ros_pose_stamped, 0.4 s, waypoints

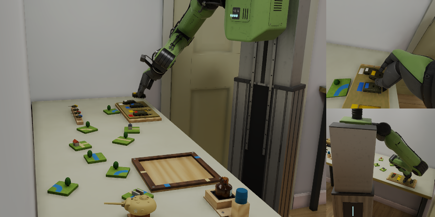R 185 -443 76, 29 -30 -91, -64 -77 5, 12, tips 15 29 124, 16 66 126, 7 45 63, -10 43 56. Base. Camera 1287 765 463, -69 -67 -27, -70 71 3
pose: {position: {x: 0.1848, y: -0.4428, z: 0.0755}, orientation: {x: 0.921, y: -0.328, z: 0.190, w: 0.094}}
gripper: {position: 0.0116}
thumb: {thumb_x: 0.0150, thumb_y: 0.0287, thumb_z: 0.1244}
index: {index_x: 0.0158, index_y: 0.0656, index_z: 0.1255}
middle: {middle_x: 0.0067, middle_y: 0.0449, middle_z: 0.0626}
ring: {ring_x: -0.0101, ring_y: 0.0427, ring_z: 0.0557}
base: {forward: 0.0000, left: 0.0000, turn_left: 0.000}

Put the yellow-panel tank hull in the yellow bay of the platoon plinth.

pose: {position: {x: 0.1727, y: -0.4290, z: 0.0760}, orientation: {x: 0.922, y: -0.332, z: 0.178, w: 0.085}}
gripper: {position: 0.0000}
thumb: {thumb_x: 0.0170, thumb_y: 0.0377, thumb_z: 0.1224}
index: {index_x: 0.0169, index_y: 0.0563, index_z: 0.1233}
middle: {middle_x: 0.0067, middle_y: 0.0450, middle_z: 0.0626}
ring: {ring_x: -0.0100, ring_y: 0.0423, ring_z: 0.0559}
